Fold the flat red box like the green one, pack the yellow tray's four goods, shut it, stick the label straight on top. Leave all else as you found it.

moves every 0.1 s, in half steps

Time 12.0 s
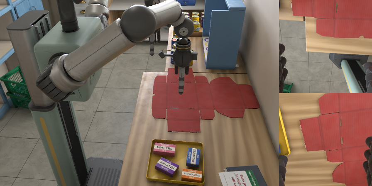C535 R534657492499600500514500599126t500425645i523574647m500574647r477574647e492568431 L507656577500600501487501401126t500576645i523426647m500426647r477426647e452565624

R498498498 L498498498
R497494497 L498494500
R496484499e502486502 L496484499e502486498
R496470499e502472502 L496470499e504470499
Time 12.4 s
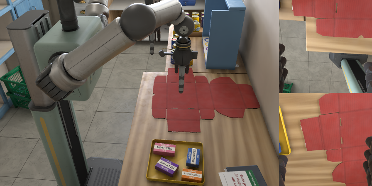C535 R534655492499600500514501599126t500425645i523574647m500574647r477574647e492567431 L508654577500600501487501401126t500576645i523426647m500426647r477426647e451564624

R498458500e502460502 L497456497e504458499
R498450498e500456502 L497448497e501454496
R498444498e497454503 L498444498e499452496
R497454497e500460502 L498454500e502458498
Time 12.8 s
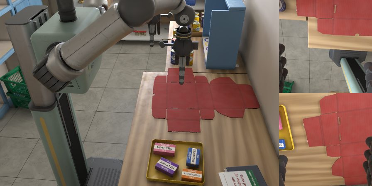C535 R534644492499600500514501599126t500425645i523574647m500574647r477574647e492557431 L507643577500600501487501401126t500576645i523426647m500426647r477426647e451555623

R497460497e502462502 L498460500e504460499
R498460500e502462502 L498460498e504460499
R498458500e502462502 L497458497e502458498
R497460497e502462502 L497460497e504460499
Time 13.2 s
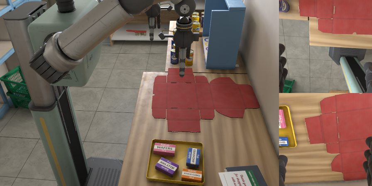C535 R534636492499600500514501599126t500425645i523574647m500574647r477574647e492549431 L507635577500600501487501401126t500576645i523426647m500426647r477426647e451546623

R497460497e502462502 L497458497e504460499
R498460498e502462502 L496458499e504460499
R498458500e502462502 L498458500e502458498
R496460499e502462502 L498460498e504460499
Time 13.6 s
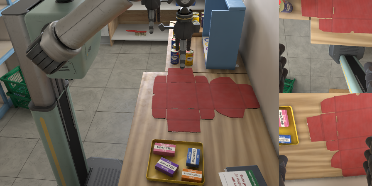C535 R534627492499600500514500599126t500425645i523574647m500574647r477574647e492540431 L508626577500600501487501401126t500576645i523426647m500426647r477426647e451537623

R497468497e504466501 L497468497e508464502
R498482498e506476501 L497480497e510474502
hold
hold
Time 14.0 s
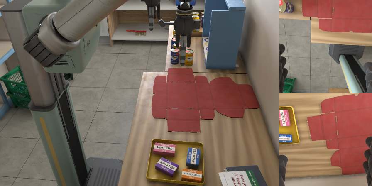C535 R534624492499600500514500599126t500425645i523574647m500574647r477574647e493535431 L507623577500600501487501401126t500576645i523426647m500426647r477426647e452532624

L498498500
hold
hold
B497502500
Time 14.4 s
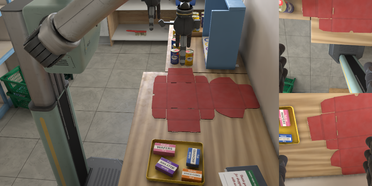C535 R534624492499600500514501599126t500425645i523574647m500574647r477574647e492535431 L507623577500600501487501401126t500576645i523426647m500426647r477426647e452532624

B490508501
B480516501
L491498504 B469524501
B460530502
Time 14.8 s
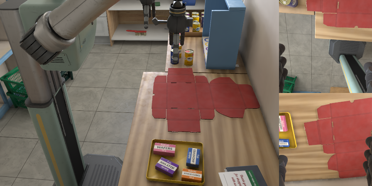C535 R526624501499600500514500599126t500425645i523574647m500574647r477574647e486535438 L499623585499600501487501401126t500576645i523426647m500426647r477426647e444532631

B454535503
B451538503
R501500496 B449539502
B451537502
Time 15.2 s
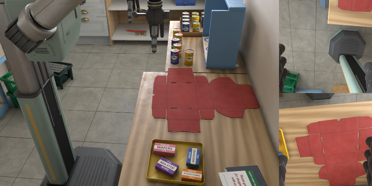C535 R506624522499600499513501599126t500425645i523574647m500574647r477574647e468535457 L479623606500600500488500401126t500576645i523426647m500426647r477426647e425532650

B456533502
B462529502
B471523502
B482515501
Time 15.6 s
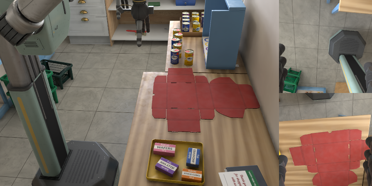C535 R492623536500600499512501599126t500425645i523574647m500574647r477574647e453535472 L464623620500600500488500401126t500576645i523426647m500426647r477426647e410532664

B492506501
hold
hold
hold
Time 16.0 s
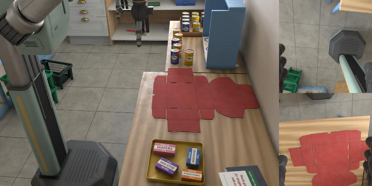C535 R493624535499600500512500599126t500425645i523574647m500574647r477574647e452535474 L465623620500600501488501401126t500576645i523426647m500426647r477426647e408532666

hold
hold
hold
hold
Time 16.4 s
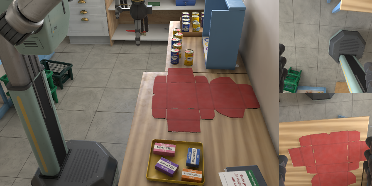C535 R491623537500600499512501599126t500425645i523574647m500574647r477574647e452535475 L464623621500600500488500401126t500576645i523426647m500426647r477426647e407532667

hold
R499500496
L498498498500498500500
L500498502497494497500
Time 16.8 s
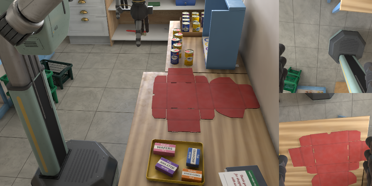C535 R492624536499600500512500599126t500425645i523574647m500574647r477574647e452535474 L464623620500600500489500401126t500576645i523426647m500426647r477426647e408532666

L507498504493488494500
L513500505489480494500e491518514
L520502504487474493500e488520516
L527502506483468492500e487532524
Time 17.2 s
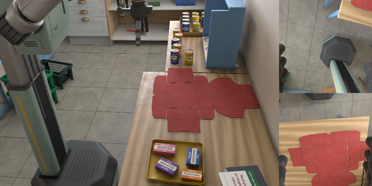C535 R492624536499600499512501599126t500425645i523574647m500574647r477574647e452535475 L468623622505600492506492400126t500576645i523426647m500426647r477426647e405536670

L533504507479462491500e485544530
L537506508475458490500e485554531
L543510508471452492500e486562534
L548514506469450493500
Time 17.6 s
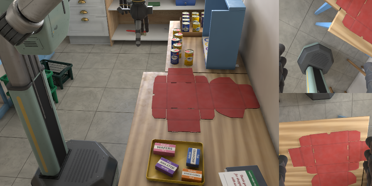C535 R492624536499600500512501599126t500425645i523574647m500574647r477574647e452535474 L477625623515596478532475409126t500576645i523426647m500426647r477426647e401548677

L553518501466446497500
L558522496463446500500e506580528
L561526491463446502500e515586524
L565532484462446506500e524592522
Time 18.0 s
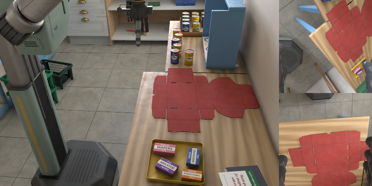C535 R492624536499600500512501599126t500425645i523574647m500574647r477574647e452535474 L491631623529587460567452443126t500576645i523426647m500426647r477426647e402565683

L567534474461448510500e536588514
L569538464461450512500e546584504
L572538454464456515500e554576498
L570538444466458517500e563570491
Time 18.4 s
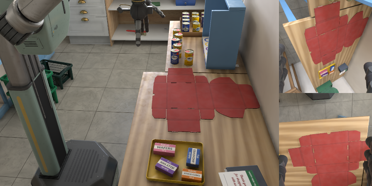C535 R492624536499600499512501599126t500425645i523574647m500574647r477574647e452535474 L508639614537577448585449486126t500576645i523426647m500426647r477426647e412583684

Re501502504 L568538435469460518500e569560483
R497498497 L569532427473464519500e577544476
L566528424477468520500e583532469
L560528425482470518500e577526466
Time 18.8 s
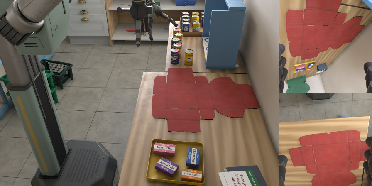C535 R492624536499600499512501599126t500425645i523574647m500574647r477574647e452535474 L523647599540572443591463518126t500576645i523426647m500426647r477426647e428593679

L555526426484470517500e578514462
L552518432489474514500e572504461
L549514437493476513500e569498458
L543510444495478511500e562490458
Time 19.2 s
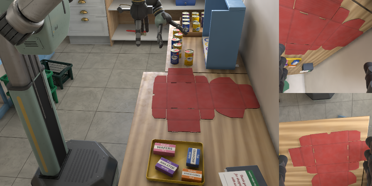C535 R492624536499600499512501599126t500425645i523574647m500574647r477574647e452534474 L535652585543572446589475538126t500576645i523426647m500426647r477426647e443594671

L539506451496480507500e558484460
L535504461499482506500e549478464
L532500468501482504500e540478468
L526498475502486502500e538480467
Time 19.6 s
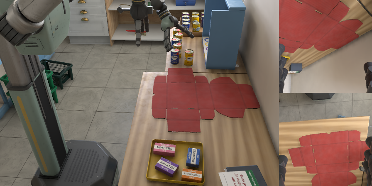C535 R492624536499600499512501599126t500425645i523574647m500574647r477574647e451535474 L543653577547574451584479550126t500576645i523426647m500426647r477426647e454590663

L520498482502488500500e526482477
L515496487500492500500e523488478
L508496492500494500500e516494485
hold
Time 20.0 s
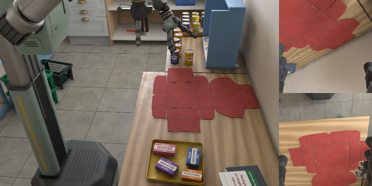C535 R492623536499600500512501599126t500425645i523574647m500574647r477574647e452534474 L546652575549574454581480554126t500576645i523426647m500426647r477426647e458587660

hold
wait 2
L498498498
R508506490503504497500 L502502498497494503500
R530522476510512492500 L513512499487482512500
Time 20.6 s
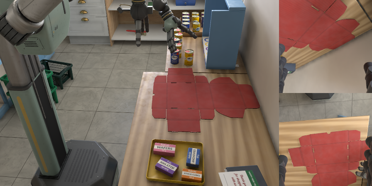C535 R493624536500600500513500599126t500425645i523574647m500574647r477574647e452535473 L547653575549574455581481556126t500576645i523426647m500426647r477426647e458587659

R552538460515520489500 L523522497479468520500
R566548451519524488500 L529528496474460527500
R574556445522528484500 L535530500469454530500
R576558445522530482500e508558426 L534532501469452530500
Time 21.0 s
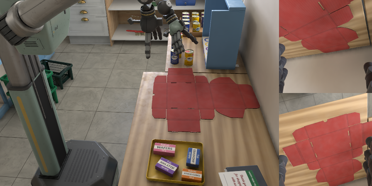C535 R506634527510599512529485595126t500425645i523574647m500574647r477574647e455545459 L553659575548574454563507578126t500576645i523426647m500426647r477426647e461592656

R578560444525532481500e503560429 L534534503466448531500
R583560440525532479500 L534534501467448530500
R583562440523532478500 L534534501469450530500
R581562440523532480500 L535532500469452528500
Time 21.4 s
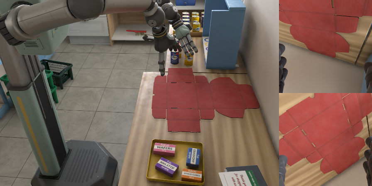C535 R525648515528593524547465581126t500425645i523574647m500574647r477574647e455558445 L561667576549575455525538589126t500576645i523426647m500426647r477426647e465598650

R580562442522530482500 L535534500469452528500
R582560444524530483500e499570467 L537536500467452530500
R582560444525530481500 L536534502466450531500
R587564441525532479500 L536534502466448531500
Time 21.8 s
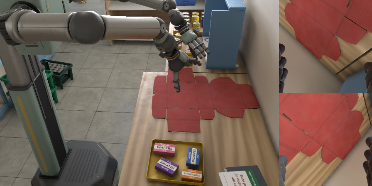C535 R543661503545584531558446561126t500425645i523574647m500574647r477574647e455573436 L570675576549574454483560578126t500576645i523426647m500426647r477426647e468605642

R587566439525534479500 L534532501469450530500
R582562442523532478500e502582500 L529528500472458526500
R577558447523530480500e504580511 L520522500477468520500
R564546459520526484500e506570520 L510510500490482510500
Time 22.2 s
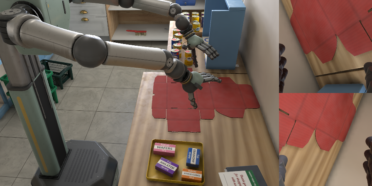C535 R562675491563571532561429536126t500425645i523574647m500574647r477574647e454591435 L577681576549574454449567554126t500576645i523426647m500426647r477426647e471611633

R548536470515520487500 L502502502497492503500
R525514487508510492500 L498496500498498500500
R507504495
hold
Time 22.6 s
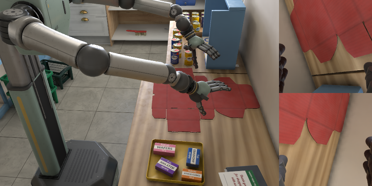C535 R569680486570565530560424525126t500425645i523574647m500574647r477574647e455598437 L577682576549574454445567550126t500576645i523426647m500426647r477426647e471611632

R498498502500500498500
hold
hold
hold
hold
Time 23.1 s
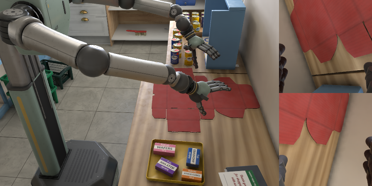C535 R569680486570564530559423525126t500425645i523574647m500574647r477574647e455599437 L577682576549574454446567550126t500576645i523426647m500426647r477426647e471611632

R496496501 L494494501
hold
R496496501
hold
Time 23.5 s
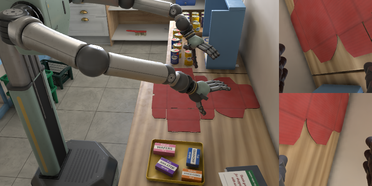C535 R569680487570564530559423525126t500425645i523574647m500574647r477574647e455598437 L577681576549574454446567550126t500576645i523426647m500426647r477426647e471611633

hold
R500518500 L498518502
R502536502 L502536502
R502544502 L502544502
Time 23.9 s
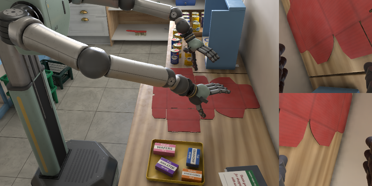C535 R569685487570564530559423525126t500425645i523574647m500574647r477574647e455601439 L578687577549574454446567550126t500576645i523426647m500426647r477426647e472613631

R500536500 L500534500
R496528499 L494528499
R492518500 L492518500
R485506501 L485506501
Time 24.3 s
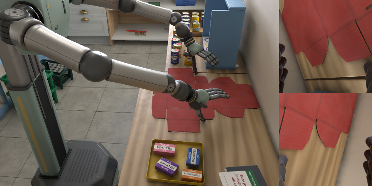C535 R569691487570564530559423525126t500425645i523574647m500574647r477574647e455606441 L577692577549574454446567551126t500575645i523426647m500426647r477426647e472616628

R477502501e497496493 L475502501
R467500501500500502500 L467502501e485502530
R459500501500498502500 L459502499
R453500498499496504500 L452500495t500503499
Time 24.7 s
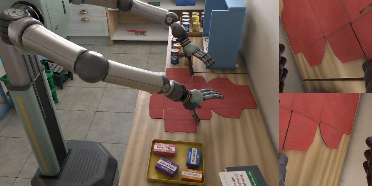C535 R562691488570565531560424526126t500426646i523574647m500574647r477574647e453604436 L571692577549574454446567551126t500573646i523426647m500426647r477426647e468616635

R446500494497496503500t500498499 L444500494
R438500494497494503500 L436500492500502500500
R429502495497494505500 L430500493t500504498
R423502495499494506500t500497499e475480464 L422500491500502500500
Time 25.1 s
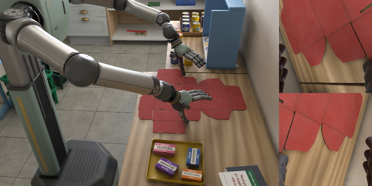C535 R548692487566568532561427530126t500426646i523574647m500574647r477574647e448601427 L557692575549574454446567551126t500575645i523426647m500426647r477426647e461618646

R417502496499494506500e471482463 L418500490
R415502496496492507500t500496499e467486462 L416500490
R415502496496492507500t500496498e465492464 L416502492500502502500
R425502496497494505500e472490471 L424502491498504502500
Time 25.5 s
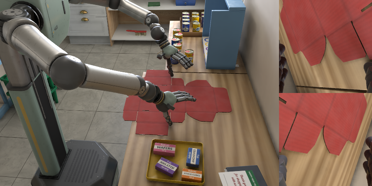C535 R530692486561572533563430534126t500424645i523574647m500574647r477574647e440597419 L540692573548575454447567552126t500576645i523426647m500426647r477426647e453618655

R431502497499496504500 L432500491
R439502499499496504500 L438502492500502500500
R445502498497496503500t500498499 L446502494
R460502497497496503500 L458500495
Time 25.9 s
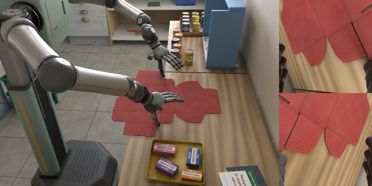C535 R518692485558574534564433538126t500424645i523574647m500574647r477574647e434596413 L529692572548575453447567553126t500576645i523426647m500426647r477426647e447618661

R474502498 L472500498t500503499
R488500499 L486500499
hold
Lt500502499
R500500500
R500496500 L498498500
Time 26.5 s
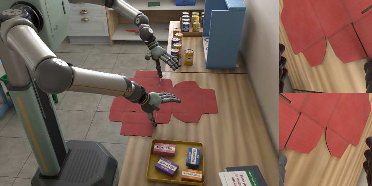C535 R515692485557575534564433538126t500424645i523574647m500574647r477574647e432596412 L526692571547575453447567553126t500576645i523426647m500426647r477426647e446618662

R504476501e504484501 L502480500e506486501
R503454503502500498500 L504460501
R479452502503498495500t500501501 L503456497502504500500t500499500
R440466501507496487500 L494464482509512504500
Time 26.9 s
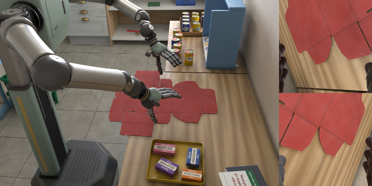C535 R515686485558573535563432538126t500423644i523574647m500574647r477574647e430592410 L527687571547575453448566554126t500577644i523426647m500426647r477426647e447615663

R380476498516490475500e386520440 L473478447526532510500
R331478495524486464500e342530434 L453492414544554514500
R328482491529488461500t500501500e341532450 L435506397555568518500
R347488489529490461500e373526474 L423514395561574522500e624454329
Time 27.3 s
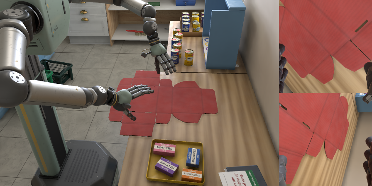C535 R485680485569553550544415530126t500424645i523574647m500574647r477574647e401597398 L518685556524590464467543584126t500576644i523426647m500426647r477426647e464612646

R370508488529490459500e428530492 L422520407561572520500e611420312
R382532486530490457500 L427520424557568519500e582410307
R404554489529488461500 L446520455542548513500e543434350
R425568496523488468500 L470518479523524507500e518464410
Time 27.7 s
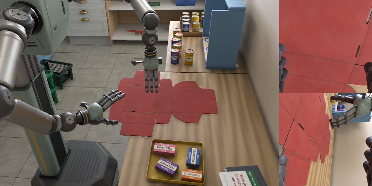C535 R462684483575524561519403515126t500425645i523574647m500574647r477574647e394607398 L504689541502600493506507600126t500576644i523426647m500426647r477426647e481596610

R449566519517490477500e528606541 L488534497509508504500e506488454
R470554545511494486500e507594541 L495554503e502506472
R491534578506498493500e496574536 L498560502e498520479
R506514612e502564537 L498552500
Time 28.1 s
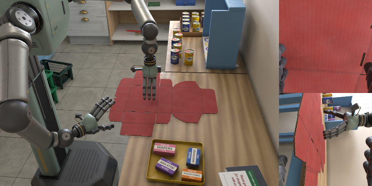C535 R453697491573505568504400503126t500425645i523574647m500574647r477574647e396627407 L502700540499600501512499599126t500576644i523426647m500426647r477426647e482596602

R511496625e520554537 L498536500
R509486625e532548540 L500528502
R501472597497498503500e527524524 L497518503
R494456556 L497514503t500499501
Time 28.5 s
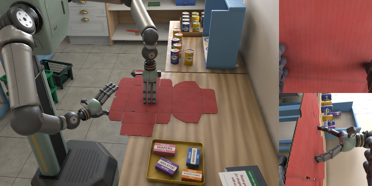C535 R455694516573506568505400504126t500424645i523574647m500574647r477574647e401637414 L502704540500600500512500599126t500577644i523426646m500426646r477426646e481599601

R493446523497500503500
R498440510497500503500 L497514503500502500500t500498501
R510438502497500503500
R522440501498500502500t500504502 Lt500497501
